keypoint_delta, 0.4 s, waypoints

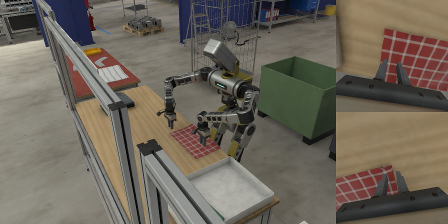R -46 1118 1661, 0 100 1, -46 -1 89, 24. L 169 1101 1419, 1 100 0, -46 0 89, 26. Base. Camera 1977, -3 51 86, 100 6 0

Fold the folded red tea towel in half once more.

R497491508505497489505502489 L501492520 B500500500
